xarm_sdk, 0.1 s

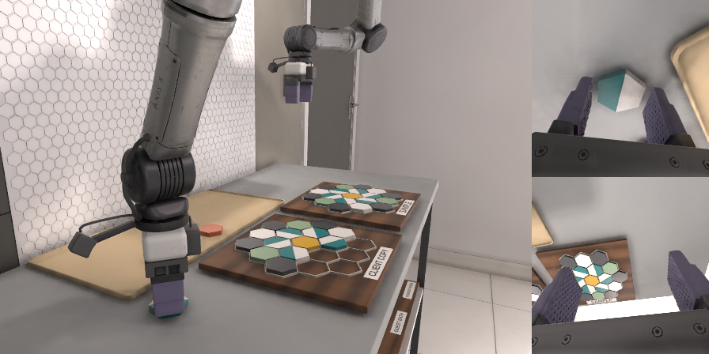R 230 -230 266, 0 0 -100, 0 -100 0, 94. L 109 505 25, 0 0 -100, 72 -69 0, 57. Base. Camera -243 872 309, 46 -86 -23, -88 -47 0
right.set_servo_cartesian([230.1, -230.3, 265.6, 180.0, 0.0, 0.0])
right.set_gripper_position(850)
left.set_servo_cartesian([109.2, 505.2, 25.0, 179.7, 0.1, 46.1])
left.set_gripper_position(513)
base.move(0.0, 0.0, 0.0)

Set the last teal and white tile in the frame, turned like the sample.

right.set_servo_cartesian([230.0, -230.4, 265.6, 180.0, 0.0, 0.0])
left.set_servo_cartesian([108.4, 504.6, 19.0, 179.8, 0.1, 45.6])
base.move(0.0, 0.1, 0.0)
